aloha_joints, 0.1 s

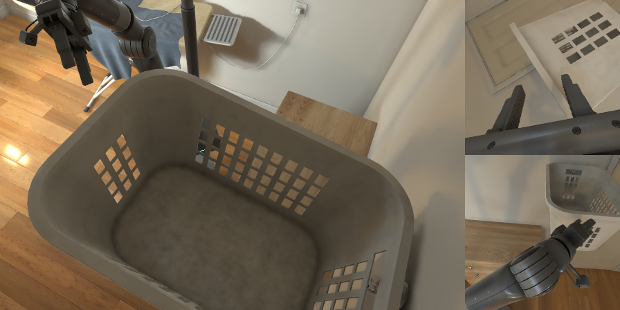R joints 74 6 42 39 36 73 75, 503 -189 1671, 96 8 -28, -29 20 -94, 56. Camera 1045 -76 2101, -52 20 -83, 32 95 3
[1.285, 0.096, 0.725, 0.676, 0.623, 1.278, 1.307, 0.51]

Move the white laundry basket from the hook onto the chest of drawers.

[1.384, 0.053, 0.725, 0.695, 0.841, 1.323, 1.133, 0.51]
